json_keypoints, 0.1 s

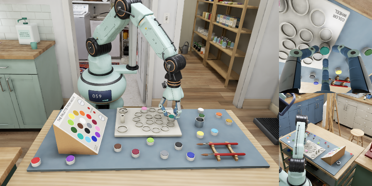R 409 390 63, 2 5 -100, 19 98 6, 42, tips 0 -29 147, 25 14 147, -25 15 146. Base. Camera 1221 167 591, -89 7 -45, 6 100 3
{"arm": {"points": [406.9, 383.1, 182.9, 402.9, 359.2, 61.3, 414.8, 420.0, 64.8], "thumb": [0.0, -29.1, 146.6], "index": [25.3, 14.2, 146.6], "middle": [-25.1, 14.6, 146.4]}, "base": [0.0, 0.0, 0.000]}

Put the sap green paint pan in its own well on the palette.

{"arm": {"points": [401.6, 410.8, 205.9, 396.7, 385.2, 84.5, 411.1, 447.2, 87.6], "thumb": [0.0, -29.7, 146.5], "index": [26.1, 14.6, 146.5], "middle": [-25.8, 15.3, 146.4]}, "base": [0.0, 0.1, 0.000]}
